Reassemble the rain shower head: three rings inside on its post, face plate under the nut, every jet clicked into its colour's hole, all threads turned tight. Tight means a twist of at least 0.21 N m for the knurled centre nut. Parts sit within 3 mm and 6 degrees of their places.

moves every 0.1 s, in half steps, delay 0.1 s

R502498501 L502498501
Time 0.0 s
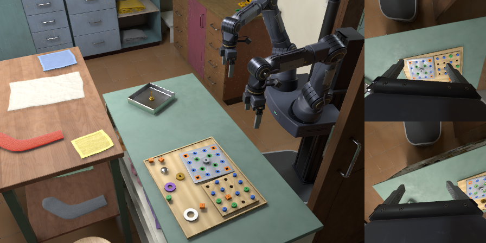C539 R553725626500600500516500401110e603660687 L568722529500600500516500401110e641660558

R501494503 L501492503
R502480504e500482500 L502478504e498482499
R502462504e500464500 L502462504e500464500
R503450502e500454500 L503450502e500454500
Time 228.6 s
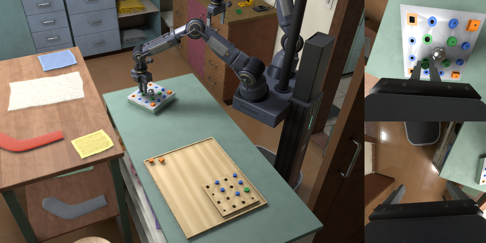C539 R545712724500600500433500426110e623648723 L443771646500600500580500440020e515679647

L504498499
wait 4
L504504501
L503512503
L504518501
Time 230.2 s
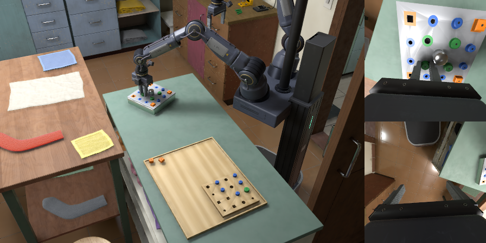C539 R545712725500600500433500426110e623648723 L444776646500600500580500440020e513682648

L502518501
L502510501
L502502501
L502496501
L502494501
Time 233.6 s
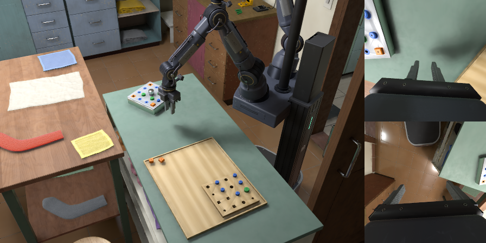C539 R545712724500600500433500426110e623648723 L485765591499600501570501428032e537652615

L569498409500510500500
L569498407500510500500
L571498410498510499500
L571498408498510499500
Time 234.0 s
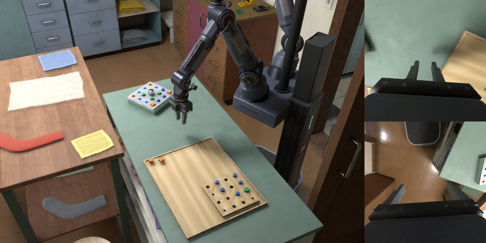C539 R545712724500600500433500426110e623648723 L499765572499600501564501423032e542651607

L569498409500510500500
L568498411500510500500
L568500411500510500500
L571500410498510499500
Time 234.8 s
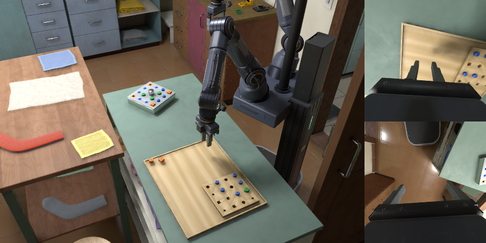C539 R545712724500600500433500426110e623648723 L527765534500600501553501415032e539658591

L571500408497508501500
L571500410500508500500
L571498408500508500500
L569498407500506500500
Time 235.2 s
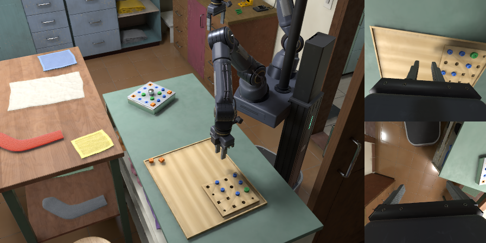C539 R545712724500600500433500426110e623648723 L540765517500600501548501412032e538664582

L571500408498504499500e508554431
L571504410e515560429
L565510414497502501500
L559526425
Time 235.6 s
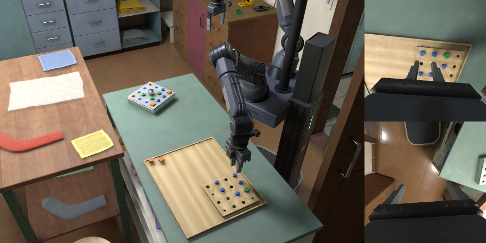C539 R545712724500600500433500426110e623648723 L556766495500600501545500411032e542678564

L545540441
L529542465
L511532487
L503516499
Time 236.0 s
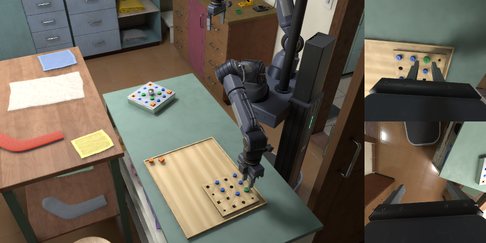C539 R545712724500600500433500426110e623648723 L563773485500600500544501410032e546686556

hold
L502498501500500500500
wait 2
L502512501
L502524501
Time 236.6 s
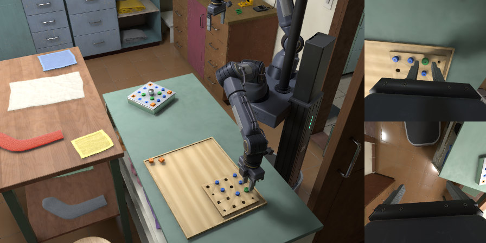C539 R545712724500600500433500426110e623648723 L564775485500600500544500410032e546687555

L501530503
L502524501
L502514501
L502504501
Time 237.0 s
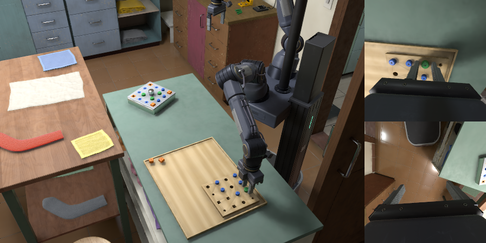C539 R545712724500600500433500426110e623648723 L563781485500600500544500410032e546690554

hold
L502498501500500500468
hold
hold
hold
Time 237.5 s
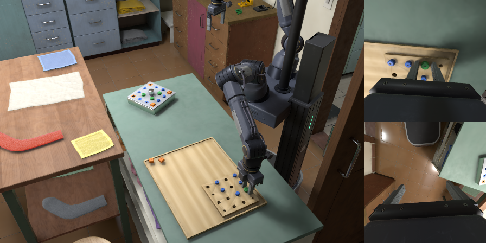C539 R545712724500600500433500426110e623648723 L564781485500600500544500410028e546690554

hold
hold
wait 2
L501494503
L501490503
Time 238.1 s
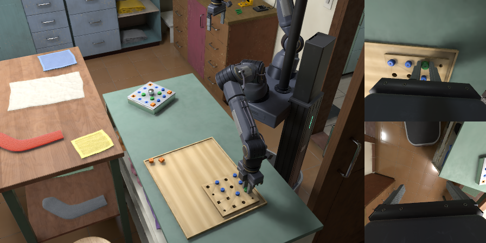C539 R545712724500600500433500426110e623648723 L564781485500600500544500410020e546690554

L500484500
L502482501
L502484501
hold
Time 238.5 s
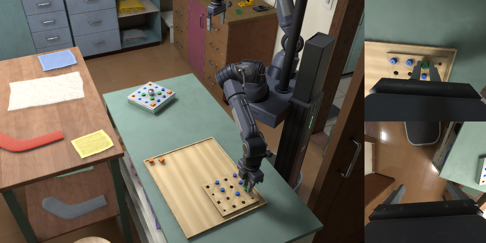C539 R545712724500600500433500426110e623648723 L563778485500600500544500410020e546689554

hold
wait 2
L501486503
L499470504
L492448516
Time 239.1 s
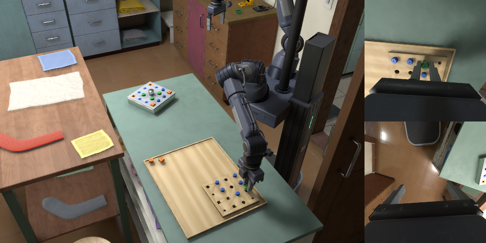C539 R545712724500600500433500426110e623648723 L563775485500600500544500410020e546687555

L483434532500498500500
L466438558500496500500
L450454578500494500500e468436571
L443476593502494501500
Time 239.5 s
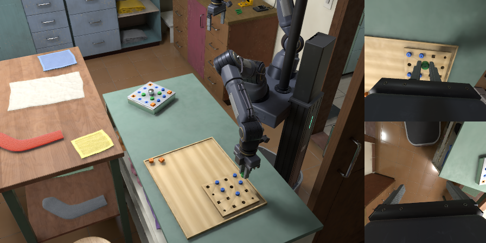C539 R545712724500600500433500426110e623648723 L558764493500600499546500411020e543678562

L439490600502492501500
L441498600503492499500
L439498600501492498500
L439498600500492500500
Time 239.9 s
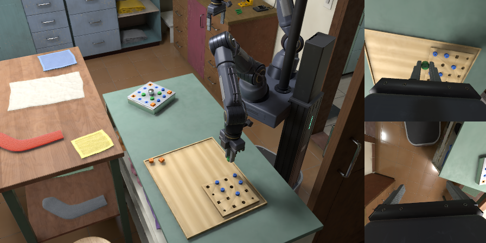C539 R545712724500600500433500426110e623648723 L545762513500600500551500414020e539665578

L439498600500492500500
L439498600502492501500
L440498596502490501500
L442498597502490501500
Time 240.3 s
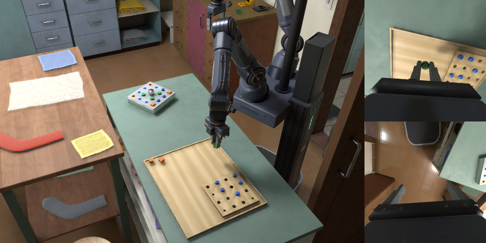C539 R545712724500600500433500426110e623648723 L530762536500600500557500418020e543653595

L441498598500490500500
L441498598500490500500
L440498598500490500500
L440498598502490501500
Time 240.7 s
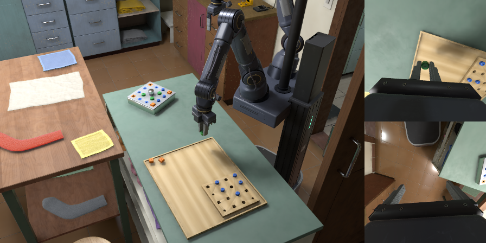C539 R545712724500600500433500426110e623648723 L517762557500600499563500422020e550648602

L440498598502490501500
L442498597502490501500
L441496598500490500500
L442498597500490500500
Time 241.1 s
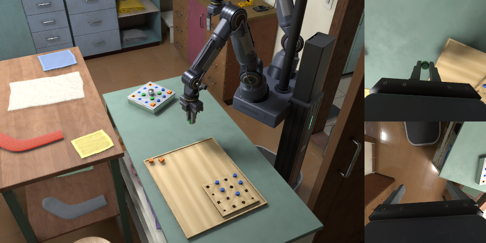C539 R544712724500600500433500426110e623648723 L504762577500600500568500427020e551647605

L439498600499490502500e475504532
L439498600501488503500
L441496600502490501500
L443498595500490500500
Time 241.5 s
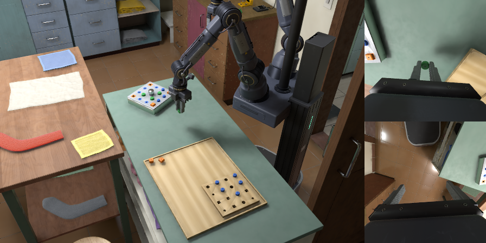C539 R545712725500600500433500426110e623648723 L491762598500600500573500432020e545648612

L441498598500492500500
L440498598502492501500
L440498598502492501500
L442498597499492502500
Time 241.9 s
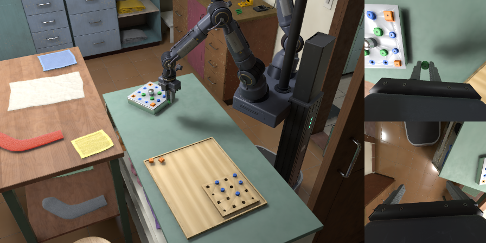C539 R545712725500600500433500426110e623648723 L480762616500600500577500436020e539651620

L441498598499494502500
L441498598502494501500
L439498600502494501500
L441502594
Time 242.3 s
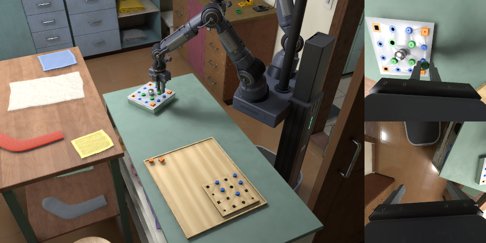C539 R545712725500600500433500426110e623648723 L467762637500600500580500440020e531656632

L443508595
L451524583
L461538567
L477540537
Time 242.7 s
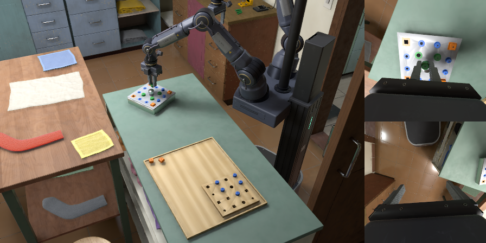C539 R545712725500600500433500426110e623648723 L455766655500600500580500440020e523666644

L491530514
L499516502
hold
hold
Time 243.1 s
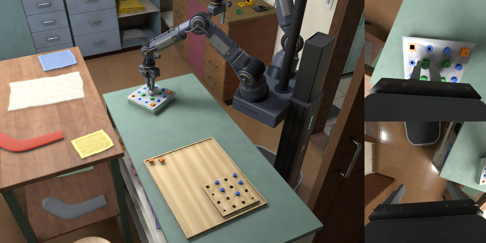C539 R545712724500600500433500426110e623648723 L453772659500600500580500440020e519672647

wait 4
L504504501
L506510502
L506516502
L503518499
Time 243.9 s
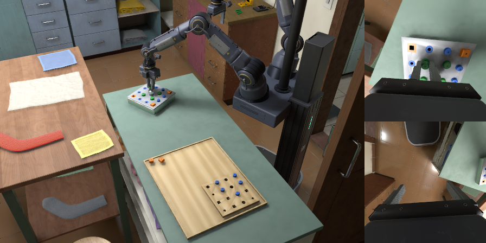C539 R545712724500600500433500426110e623648723 L453773659500600500580500440020e519673648

L503520499
L503526499
L503532499
L503534499
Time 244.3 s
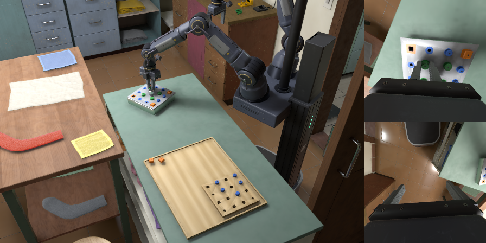C539 R545712724500600500433500426110e623648723 L453775659499600500580501440020e518674648

L503528499
hold
L503528499
hold
L503526499
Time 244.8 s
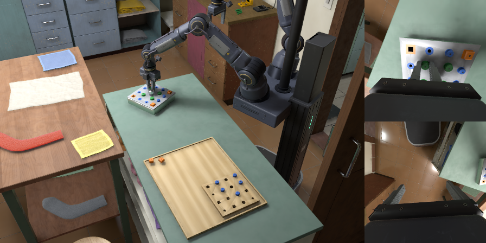C539 R545712725500600500433500426110e623648723 L453776659499600500580501440020e518675648

L503518499
L503510499
L503502499
L503496499
L503494499
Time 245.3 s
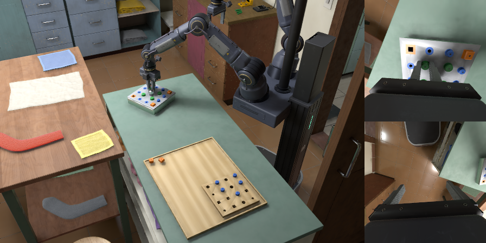C539 R544712725500600500433500426110e623648723 L453776659500600500580500440020e518674648

hold
hold
hold
L503494499500500500512
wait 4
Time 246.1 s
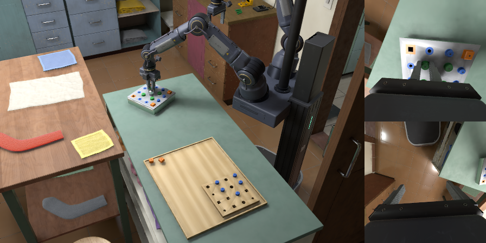C539 R545712724500600500433500426110e623648723 L453776659500600500580500440020e518674648

hold
hold
hold
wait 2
L504484501
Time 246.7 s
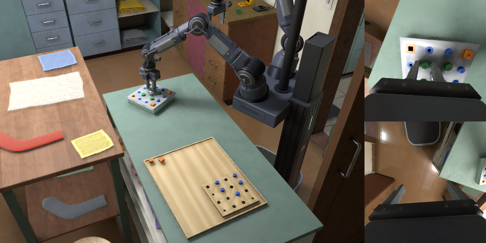C539 R545712724500600500433500426110e623648723 L453775659500600500580500440032e518674648

L503470497
L506456483
L508454463
L515460431500502500500
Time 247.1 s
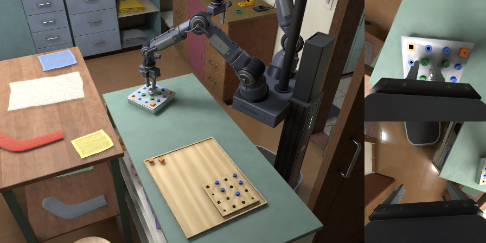C539 R545712725500600500433500426110e623648723 L453769656500600500580500440032e521669645

L518476403
L520488391500502500500
L520496384500504500500
L520498384
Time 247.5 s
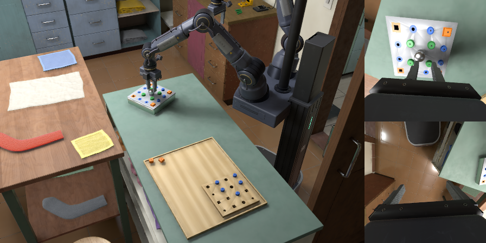C539 R545712724500600500433500426110e623648723 L456765640500600500580501439032e523664636

L521498382498504499500
L522498385498504499500
L522498385500504500500
L522498385500504500500
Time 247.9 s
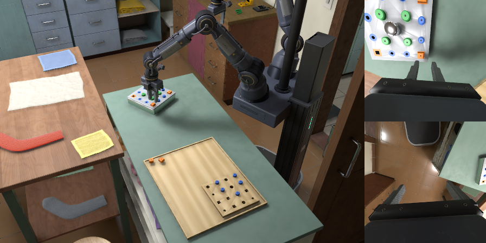C539 R545712724500600500433500426110e623648723 L460765616500600500578500437032e524662625

L519498386500504500500
L519498388500504500500
L519498386499504502500
L521498387499504502500
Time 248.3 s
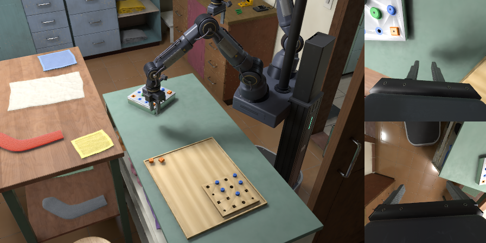C539 R545712724500600500433500426110e623648723 L464765589500600501576500434032e524662612

L522498385500504500500
L519498386500504500500
L519498386
L521498389497502501500
